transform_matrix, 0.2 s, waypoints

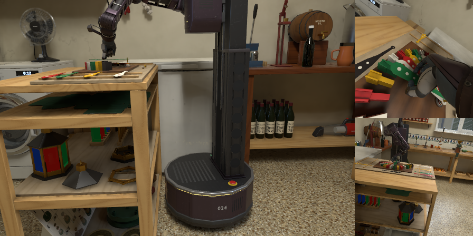R 534 2 889, 22 -1 -98, -6 -100 0, 13, tips 14 20 90, 15 55 91, 5 37 58, -8 35 51, -18 34 47. Base. Camera 394 1331 944, -15 -95 -27, -99 17 -2
matrix: 0.975 -0.056 0.216 0.534 -0.055 -0.998 -0.008 0.002 0.216 -0.004 -0.976 0.889; gripper: 0.013; thumb: 0.014 0.020 0.090; index: 0.015 0.055 0.091; middle: 0.005 0.037 0.058; ring: -0.008 0.035 0.051; little: -0.018 0.034 0.047
base: 0.000 0.000 0.000

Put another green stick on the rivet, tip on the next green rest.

matrix: 0.977 -0.049 0.208 0.535 -0.049 -0.999 -0.008 0.003 0.209 -0.003 -0.978 0.879; gripper: 0.010; thumb: 0.014 0.022 0.090; index: 0.015 0.052 0.090; middle: 0.005 0.037 0.059; ring: -0.008 0.034 0.052; little: -0.018 0.034 0.048
